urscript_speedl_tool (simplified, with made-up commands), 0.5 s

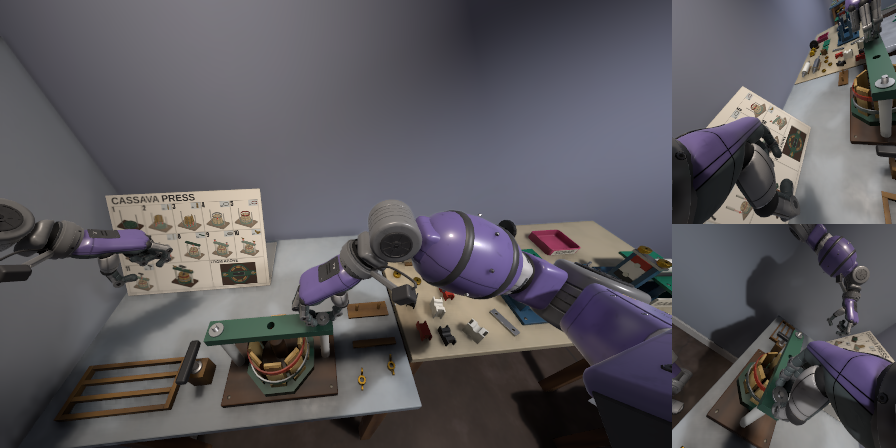R -24 405 209, 0 100 -1, -100 -1 -9, 22, tips 15 30 124, 24 65 126, 6 68 125, -10 40 63. L -412 404 306, 0 100 0, -68 0 -73, 21, tips 17 -22 106, 17 -72 108, 6 -44 74, -10 -40 66. Base. Camera 606, 0 65 76, 100 0 0

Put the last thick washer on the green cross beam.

right: speedl(in_tool([0.000, 0.000, 0.005, 0.00, 0.00, 0.00]), a=5)
right: rq_move(191)
right: set_thumb([-0.002, -0.010, 0.002])
right: set_index([0.001, 0.009, 0.002])
right: set_middle([0.000, 0.003, 0.000])
right: set_ring([0.000, 0.000, 0.000])
left: speedl(in_tool([0.000, 0.000, 0.000, 0.00, 0.00, 0.00]), a=5)
left: rq_move(199)
left: set_thumb([0.000, 0.000, 0.000])
left: set_index([0.000, 0.000, 0.000])
left: set_middle([0.000, 0.000, 0.000])
left: set_ring([0.000, 0.000, 0.000])
set_base([0.000, 0.000, 0.000])
